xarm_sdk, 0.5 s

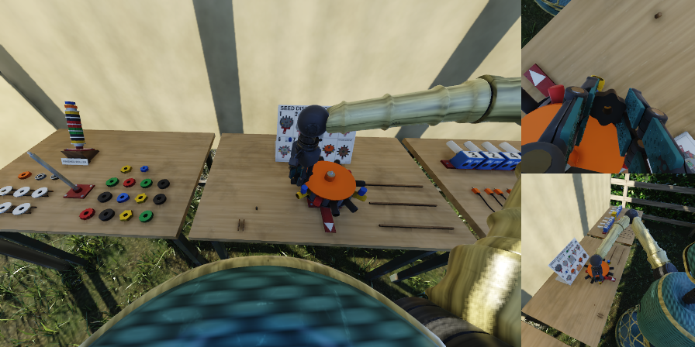R 548 -177 1001, 0 0 -100, 87 48 0, 33. Base. Head -4 48. Camera 129 -5 1493, 67 -4 -74, -6 -100 0
arm.set_servo_cartesian([548.2, -176.9, 1001.2, 179.8, -0.1, 119.0])
arm.set_gripper_position(250)
base.move(0.0, 0.0, 0.0)
head.move(-3.6, 48.0)

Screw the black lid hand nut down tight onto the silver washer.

arm.set_servo_cartesian([573.5, -255.6, 1017.7, 179.9, -0.1, 166.6])
arm.set_gripper_position(171)
